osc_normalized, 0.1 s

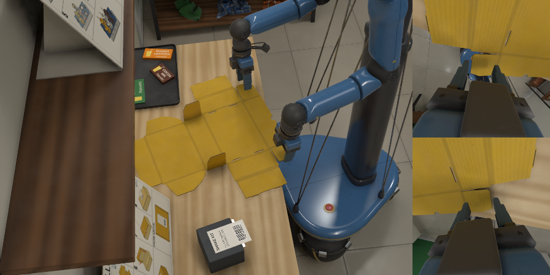R 361 -130 41, 2 18 -98, 7 -98 -17, 55. L 337 219 41, 5 -17 -98, 7 -98 18, 55. Base. Camera 790 1289 1580, -11 -61 -78, -96 28 -8

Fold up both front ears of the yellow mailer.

[-0.002, 0.005, -0.035, 0.082, 0.006, 0.003, -0.17, 0.001, -0.006, -0.035, -0.085, -0.002, 0.000, -0.17, 0.000, 0.000, 0.000]
